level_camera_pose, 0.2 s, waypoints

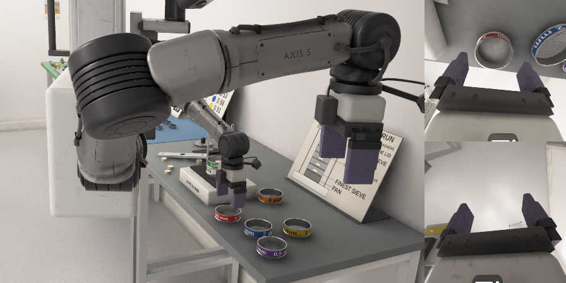R 202 238 697, 0 100 0, 11 0 -99, 94. L 91 646 1489, 0 100 0, 45 0 -89, 94. Base. Camera 721, 2 30 95, 100 -5 0
R551559424500600500511500401094 L523662622500600500545500411094 B500500500

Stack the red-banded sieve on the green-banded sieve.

L523663622
